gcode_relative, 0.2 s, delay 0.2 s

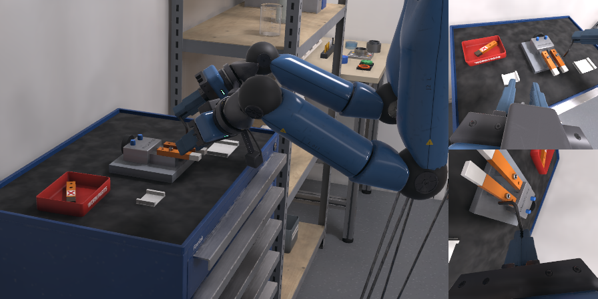R 594 -33 112, 75 35 -57, 37 50 79, 4. L 477 216 136, 69 -38 -62, -48 -88 0, 30. Base. Camera 19 1482 639, 28 -89 -35, -95 -31 4

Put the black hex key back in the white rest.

T1 G91 G1 X-12.4 Y-10.0 Z-10.1 A-15.9 B1.2 C13.3 S0.3
